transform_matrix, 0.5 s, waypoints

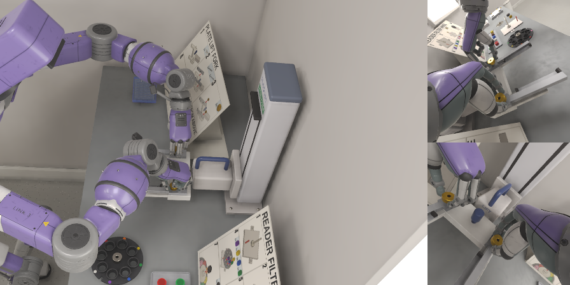R 578 -35 905, -1 1 -100, 98 20 -1, 18, tips 14 30 124, 24 63 125, 6 62 124, -10 42 56. L 578 106 906, 0 1 -100, -10 100 1, 18, tips 17 -30 124, 24 -62 125, 6 -63 125, -10 -41 57. Base. Camera 503 -811 2026, 14 64 -76, 99 -5 14
right matrix: -0.198 0.980 -0.007 0.578 0.980 0.198 0.006 -0.035 0.007 -0.006 -1.000 0.905; gripper: 0.018; thumb: 0.014 0.030 0.124; index: 0.024 0.063 0.125; middle: 0.006 0.062 0.124; ring: -0.010 0.042 0.056
left matrix: -0.995 -0.095 0.002 0.578 -0.095 0.995 0.011 0.106 -0.003 0.011 -1.000 0.906; gripper: 0.018; thumb: 0.017 -0.030 0.124; index: 0.024 -0.062 0.125; middle: 0.006 -0.063 0.125; ring: -0.010 -0.041 0.057
base: 0.000 0.000 0.000

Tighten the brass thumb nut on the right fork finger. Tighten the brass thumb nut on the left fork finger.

right matrix: 0.247 0.969 -0.001 0.580 0.969 -0.247 -0.004 -0.033 -0.004 0.000 -1.000 0.905; gripper: 0.019; thumb: 0.014 0.029 0.124; index: 0.024 0.064 0.125; middle: 0.006 0.063 0.124
left matrix: -0.938 0.346 0.002 0.579 0.346 0.938 0.000 0.106 -0.002 0.001 -1.000 0.906; gripper: 0.019; thumb: 0.016 -0.028 0.124; index: 0.024 -0.063 0.125; middle: 0.005 -0.064 0.125; ring: -0.010 -0.042 0.056
